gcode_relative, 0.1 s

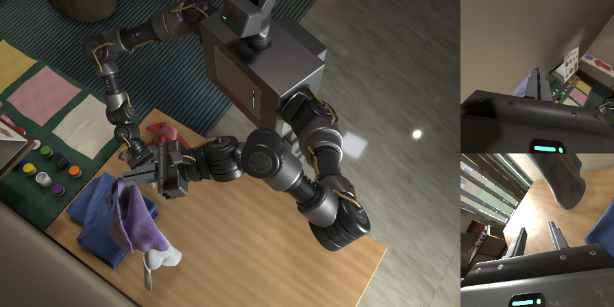R 466 -62 1019, 7 93 -35, 82 -25 -51, 45. L 581 187 1641, 79 -55 -26, -57 -82 0, 3. Base. Camera 640 624 2482, -27 -37 -89, -77 63 -3

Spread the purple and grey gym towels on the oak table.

T2 G91 G1 X0.0 Y0.0 Z0.0 A0.0 B0.0 C0.0 S0.0
M100 (base) -25.3 -0.3 1.6
